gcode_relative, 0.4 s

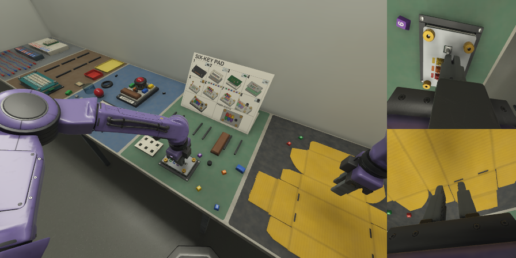R 333 -440 153, 0 0 -100, -77 64 0, 24. L 472 64 42, 0 0 -100, -86 50 0, 3. Base. Camera 128 2 638, 66 1 -75, 2 -100 0

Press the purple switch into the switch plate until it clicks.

T2 G91 G1 X0.0 Y-0.3 Z-7.8 A0.1 B-0.2 C0.0 S0.5
